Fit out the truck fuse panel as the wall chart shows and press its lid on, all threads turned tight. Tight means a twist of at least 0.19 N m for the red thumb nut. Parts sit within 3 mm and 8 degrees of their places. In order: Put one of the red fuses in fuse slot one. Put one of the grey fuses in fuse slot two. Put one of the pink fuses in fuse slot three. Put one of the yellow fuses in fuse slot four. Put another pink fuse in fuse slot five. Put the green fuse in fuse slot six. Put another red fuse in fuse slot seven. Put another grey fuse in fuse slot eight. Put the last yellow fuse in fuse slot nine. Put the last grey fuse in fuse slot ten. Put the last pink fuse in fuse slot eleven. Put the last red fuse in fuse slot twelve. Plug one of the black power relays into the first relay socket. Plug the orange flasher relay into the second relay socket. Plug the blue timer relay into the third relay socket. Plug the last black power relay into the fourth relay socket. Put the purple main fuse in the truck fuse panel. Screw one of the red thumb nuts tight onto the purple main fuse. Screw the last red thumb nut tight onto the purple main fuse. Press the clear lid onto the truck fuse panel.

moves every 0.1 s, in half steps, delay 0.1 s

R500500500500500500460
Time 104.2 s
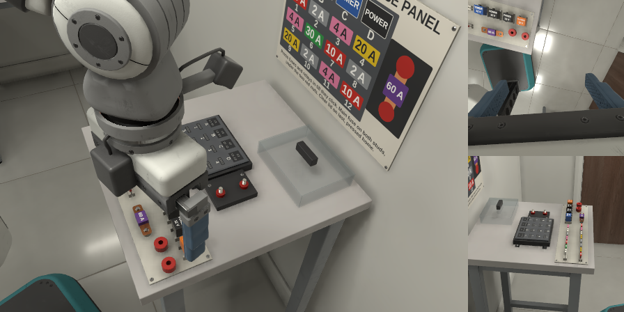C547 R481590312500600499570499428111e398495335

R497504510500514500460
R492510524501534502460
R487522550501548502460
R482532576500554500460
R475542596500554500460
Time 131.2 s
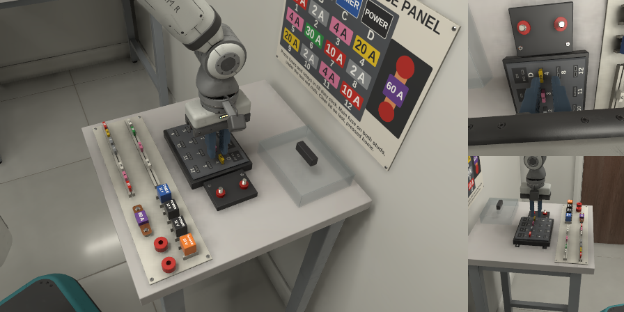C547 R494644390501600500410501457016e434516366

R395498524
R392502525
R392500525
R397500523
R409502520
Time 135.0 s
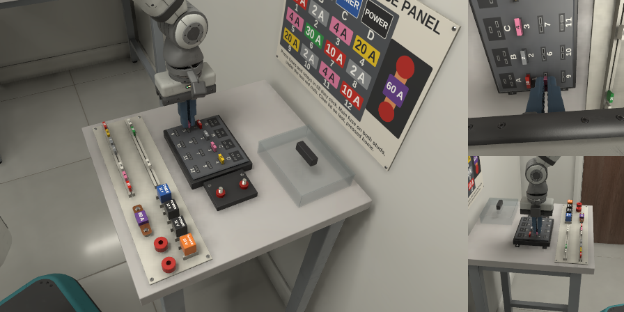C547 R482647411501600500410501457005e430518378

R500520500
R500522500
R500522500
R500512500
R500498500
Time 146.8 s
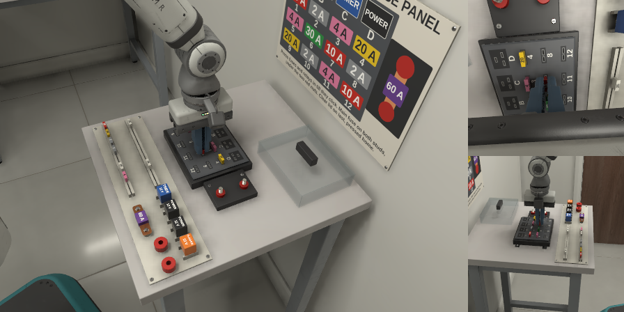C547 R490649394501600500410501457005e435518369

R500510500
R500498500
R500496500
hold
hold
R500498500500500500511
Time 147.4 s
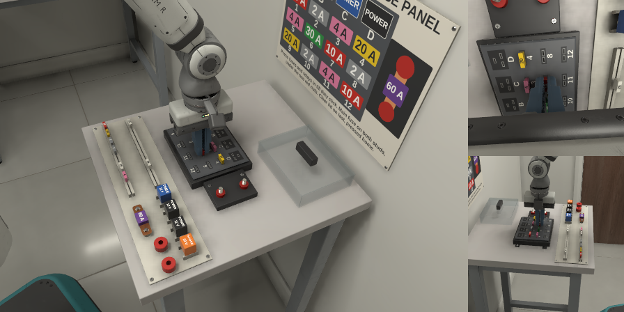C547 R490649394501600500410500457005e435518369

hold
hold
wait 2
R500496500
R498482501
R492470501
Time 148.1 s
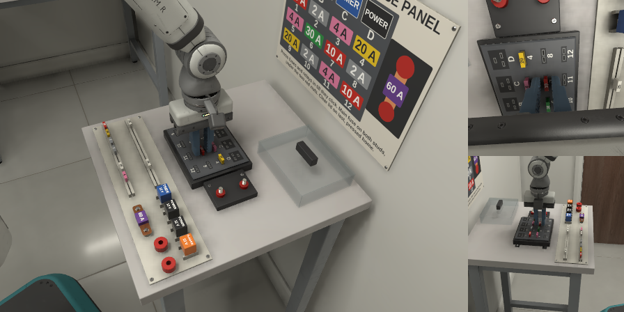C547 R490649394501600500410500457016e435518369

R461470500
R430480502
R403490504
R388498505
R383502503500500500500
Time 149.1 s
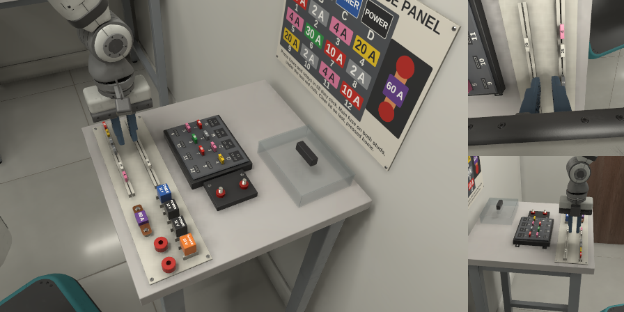C547 R448644396501600500410501457016e411504369

R483514500
hold
hold
hold
R500510500
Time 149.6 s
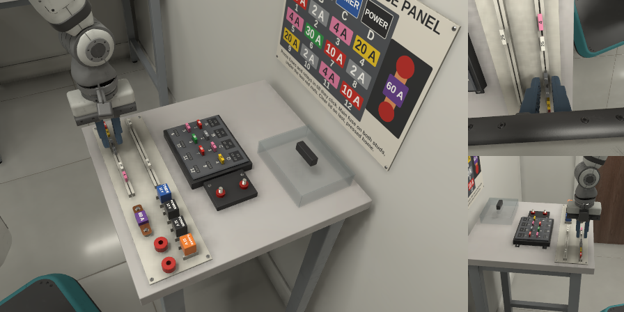C547 R444646396501600500410501457016e411504370

R498522501
R498530501
R500528500500500500485
R500518500
hold
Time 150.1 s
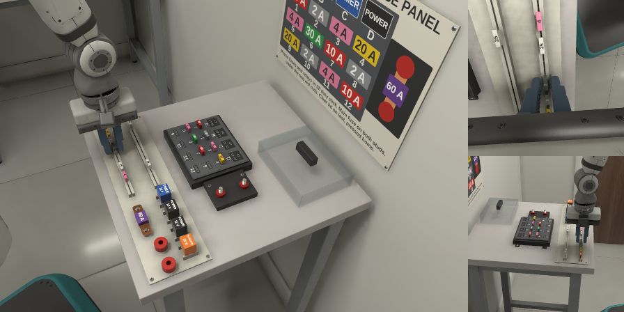C547 R444652396501600500410501457006e415507374

R500502500
R500502500
hold
R500500500
R500488500
R504472499
R519456495
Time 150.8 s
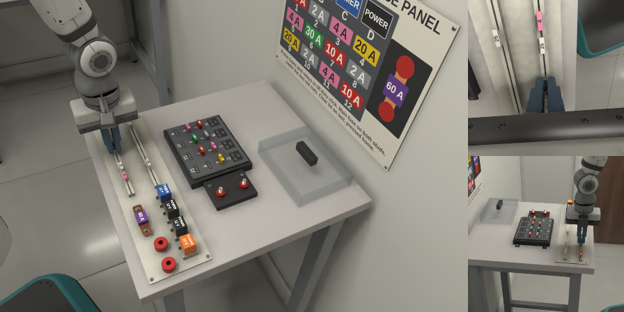C547 R444650396501600500410501457005e414506372

R541452490
R574466486
R596486482
R607500478
R609502477
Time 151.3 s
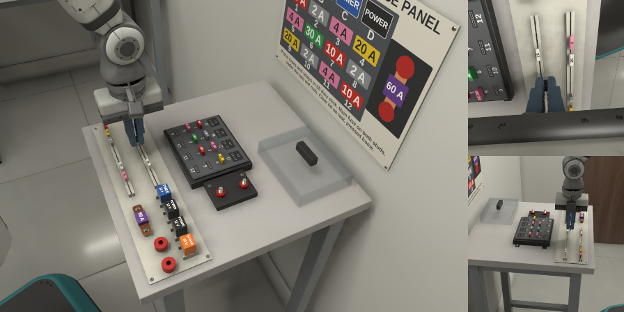C547 R463643392500600500410500457005e418506366

R609500477
R607500478
R602502480
R590502482
R565508485
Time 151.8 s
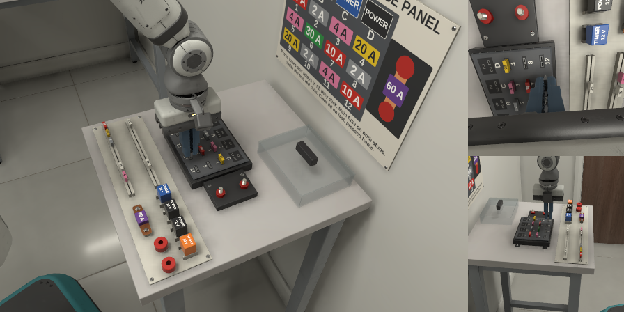C547 R489644387500600500410500457005e432514364

R538514492
R516512496
hold
hold
hold
R500508500
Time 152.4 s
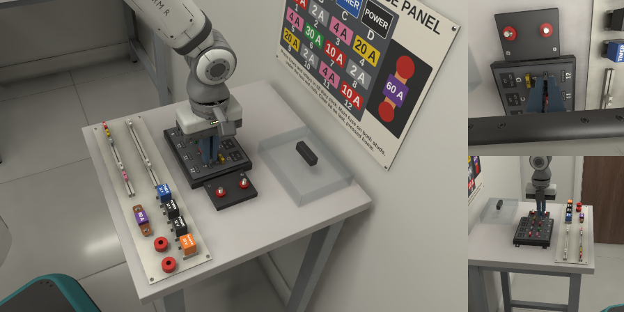C547 R494645385501600500410501457005e435517364

R500516500
R500522500
R500522500
R500522500
R500522500
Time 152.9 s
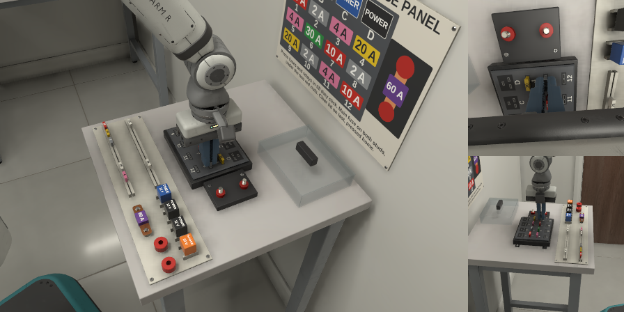C547 R494648385501600500410501457005e437518365

R498510501
R498498501
hold
R498496501
hold
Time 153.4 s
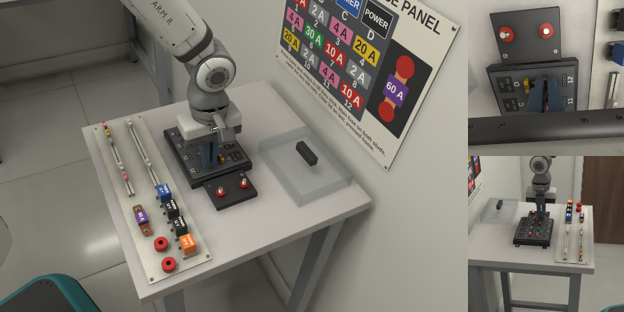C547 R494649385501600500410501457005e437518365

hold
R498498501500500500511
hold
hold
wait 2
R502496499
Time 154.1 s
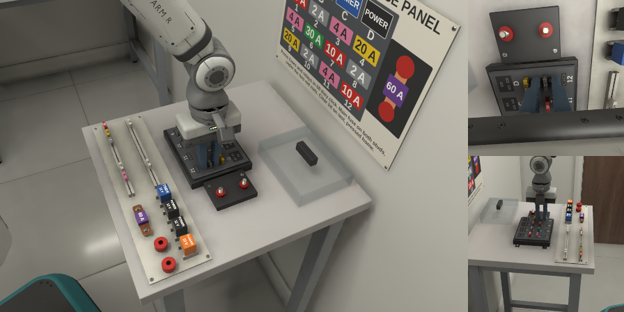C547 R494649386501600500410501457016e437518365

R500482500
R493468503
R463470515
R429480528
R403492538
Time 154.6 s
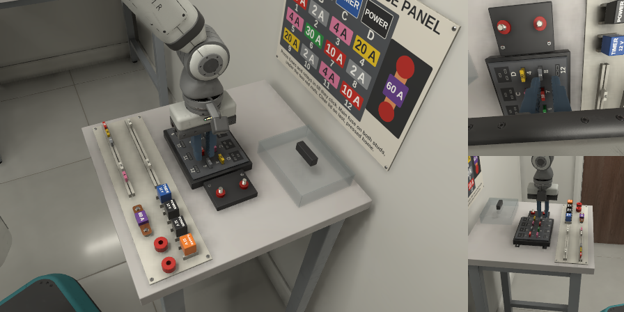C547 R487644388501600500410501457016e431513365

R392496542
R388500544
R391502545
R391502545
R390502543
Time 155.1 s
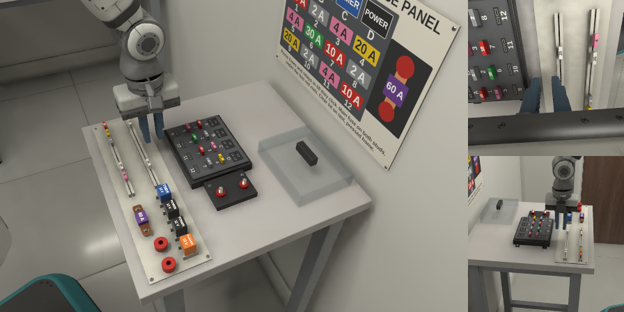C547 R460644400502600500410501457016e417507371

R394502541
R405502537
R431508527
R460514518
R482514509
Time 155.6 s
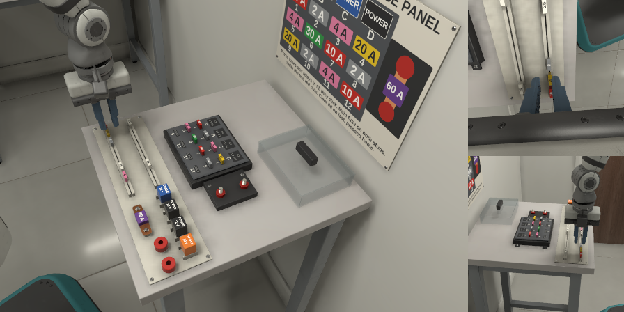C547 R439645408501600500410501457016e407505376

R495506504
hold
hold
hold
R500512500
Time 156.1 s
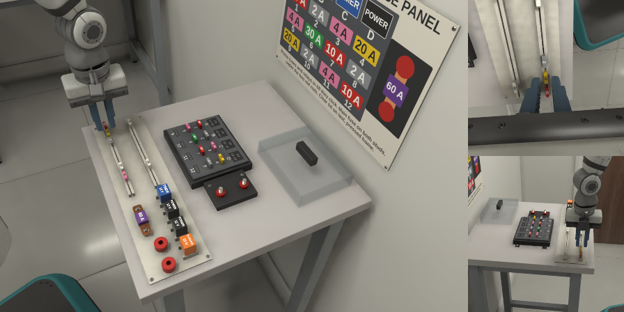C547 R438646408501600500410501457016e408505376

R500522500
R500530500
R500528500500500500485
R500518500
R500508500
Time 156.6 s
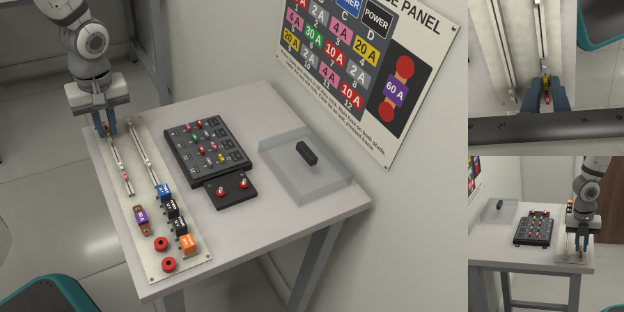C547 R438652408501600500410501457006e411508380

hold
R500502500
hold
R500500500
R500488500
R502474499
R517456500
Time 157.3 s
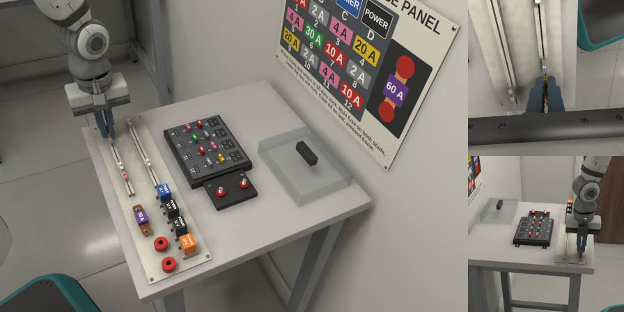C547 R439650409501600500410501457005e410507379

R537452501
R569466501
R591486501
R606500502
R606502502
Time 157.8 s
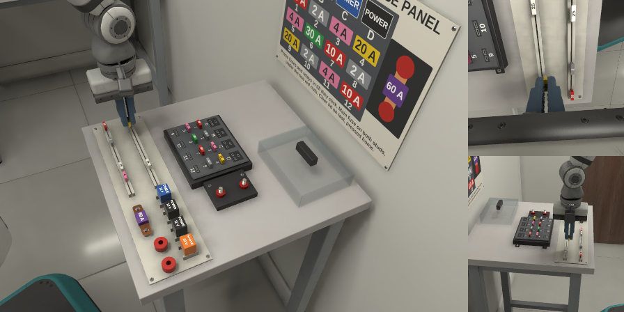C547 R456643409500600500410500457005e415508375

R597502501
R587502503
R561508502
R537514501
hold
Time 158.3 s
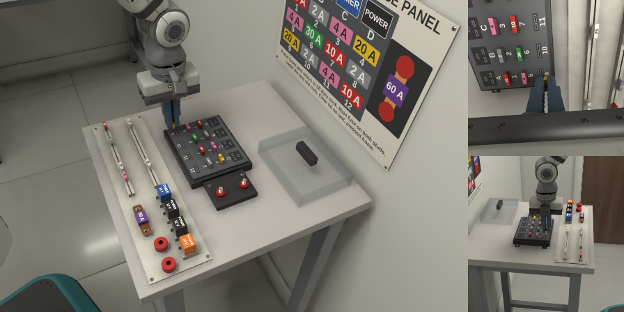C547 R475645409501600500410500457005e425514376

R504504500
R500500500
hold
hold
R500508500
R500516500
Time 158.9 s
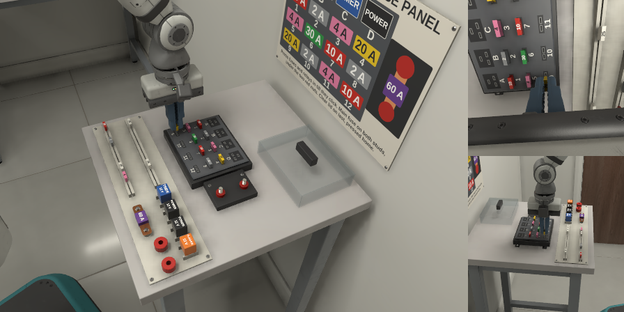C547 R475646409501600500410501457005e426514376

R500522500
R500522500
R500522500
R500524500
R500512500
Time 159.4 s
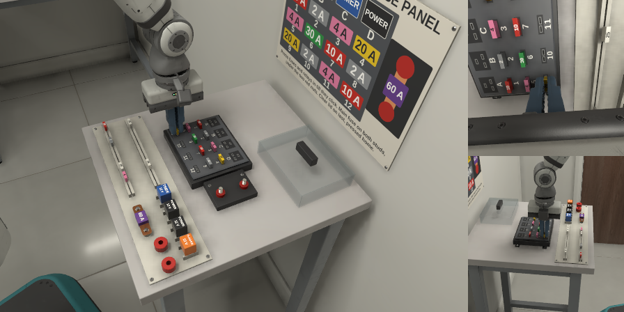C547 R476649409501600500410501457005e428516377

R500498500
hold
hold
R500498500
hold
R500496500
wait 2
R500496500502500499511
hold
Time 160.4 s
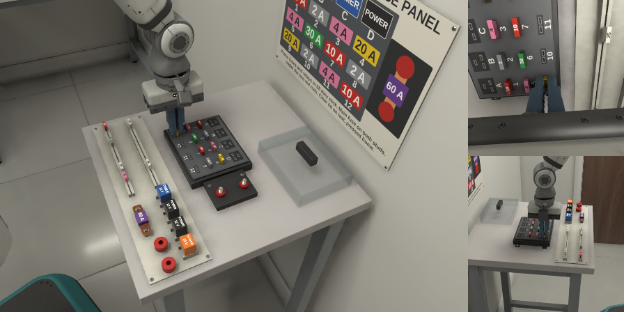C547 R475649409501600500410501457005e428516377

R500498500
hold
R500498500
R500494500
R497482499
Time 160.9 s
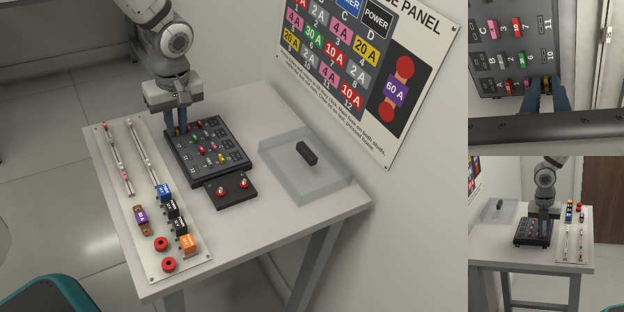C547 R476649409501600501410501457016e428516377

R491470499
R463472493
R428482485
R400492479
R391496478
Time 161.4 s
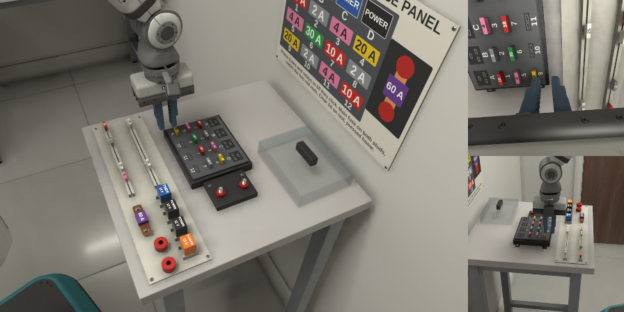C547 R466644407501600501410502457016e418509374

R392502478
R402504480
R428510485
R456516491
R481514496
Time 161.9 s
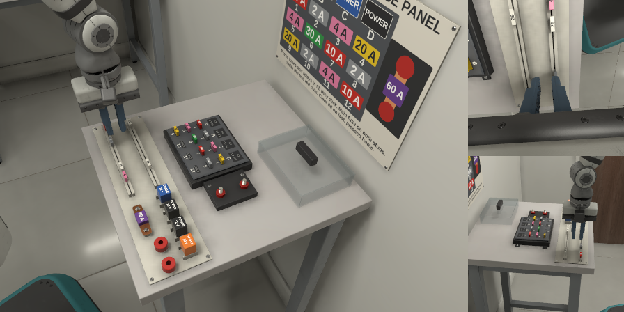C547 R443645403502600501410502457016e409504372

hold
hold
hold
hold
hold
hold
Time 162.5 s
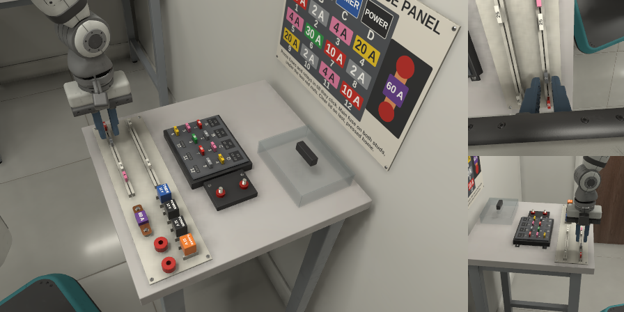C547 R441646402501600501410501457016e409504373

R500502500
hold
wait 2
R500510500
R500522500
R500530500498500501500
